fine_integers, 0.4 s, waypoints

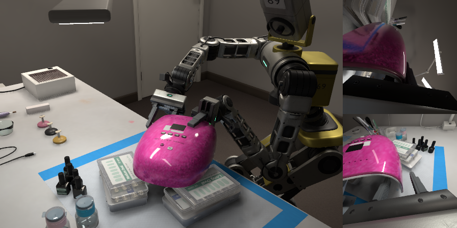R 482 322 102, 30 80 -53, 95 -30 8, 52. L 377 410 149, 45 89 6, -13 0 99, 19. Camera 367 1191 576, 8 -89 -44, -100 -8 0
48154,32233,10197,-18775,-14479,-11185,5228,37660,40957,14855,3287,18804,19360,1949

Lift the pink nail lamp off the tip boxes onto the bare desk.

48441,33175,9600,-18791,-14477,-11281,3428,37623,40747,14955,3268,18702,19311,0
